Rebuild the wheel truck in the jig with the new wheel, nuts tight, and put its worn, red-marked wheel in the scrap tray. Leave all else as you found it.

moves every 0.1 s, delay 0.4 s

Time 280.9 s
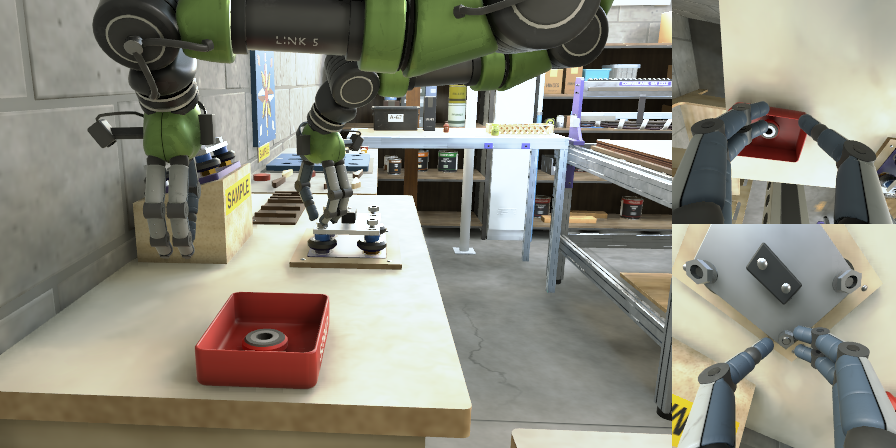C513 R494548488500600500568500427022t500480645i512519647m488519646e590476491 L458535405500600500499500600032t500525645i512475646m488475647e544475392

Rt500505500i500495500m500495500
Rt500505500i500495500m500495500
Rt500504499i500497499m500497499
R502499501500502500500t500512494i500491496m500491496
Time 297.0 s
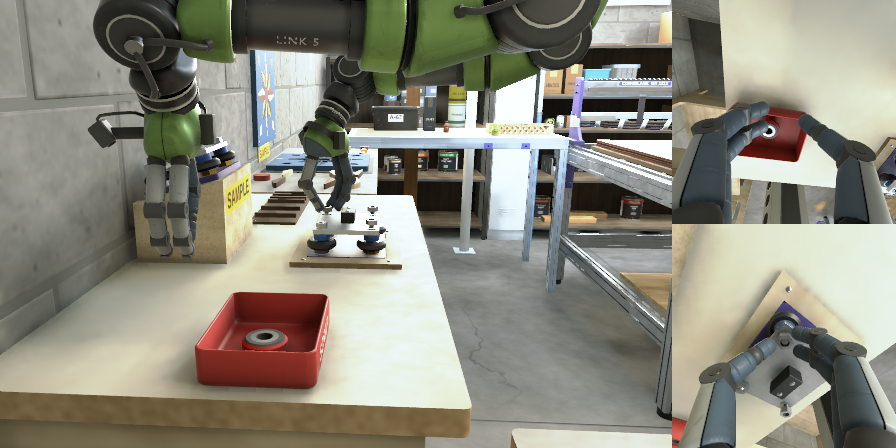C513 R495548513501600501571499571017t500483644i512517647m488517647e590476505 L458535405500600500499500600032t500525645i512475646m488475647e544475392

R503498500500433500500
R503498500500433499500
R503498501500433499500
R503498500500432499500
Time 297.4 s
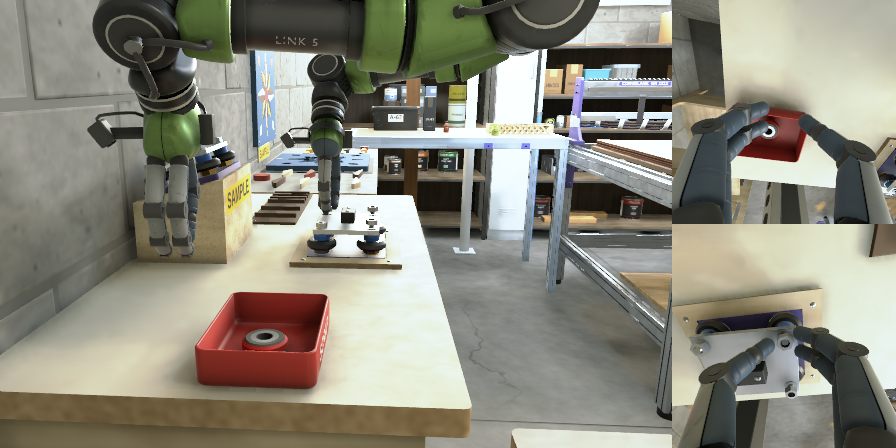C513 R495548513500600500499500600021t500481645i512518647m488519647e577469510 L458535405500600500499500600032t500525645i512475646m488475647e544475392

R503498501500432499500
R503498501500432499500
R503498501500433500500
R502498501500433500500
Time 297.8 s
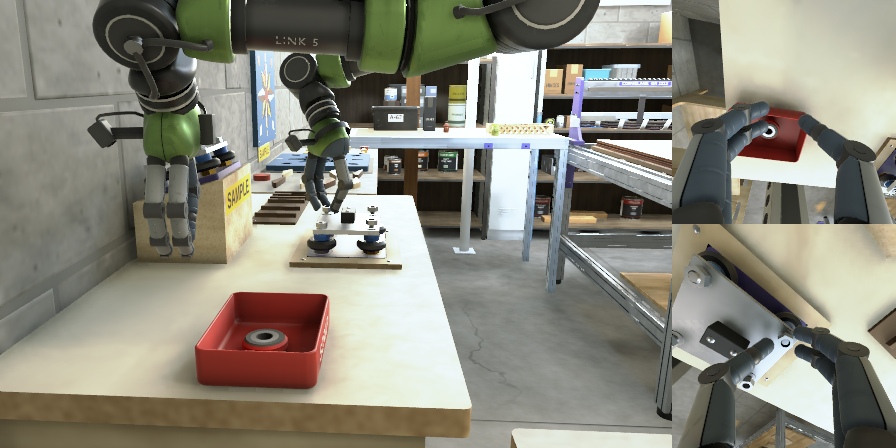C513 R496548513499600500428499570021t500480645i512519647m488519647e562459510 L458535405500600500499500600032t500525645i512475646m488475647e544475392

R502499501501433500500
R502499501501432500500
R502499502501432500500
R501499502501432500500
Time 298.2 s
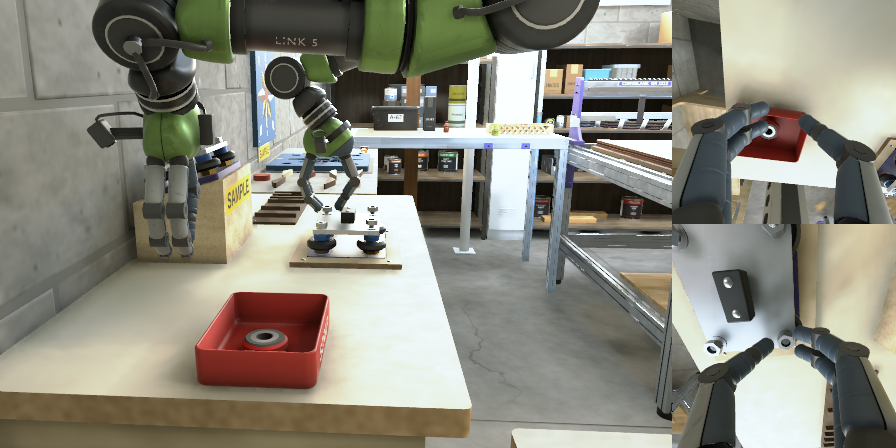C513 R496548514499600500400499498021t500480645i512519647m488519647e557454505 L458535405500600500499500600032t500525645i512475646m488475647e545475392

R501499502501433500500
R501499501501433500500
R501499501501433500500
R501499500501432500500
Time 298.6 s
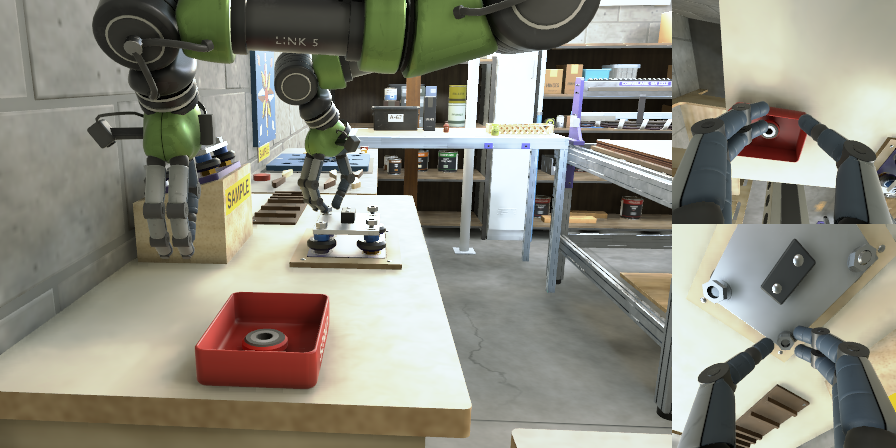C513 R496548514499600499431499427022t500480645i512519647m488519647e566463499 L458535405500600500499500600032t500525645i512475646m488475647e545475392

R501499500500432501500
R500499500500433501500
R500500500500435501500
R500500501500438501500
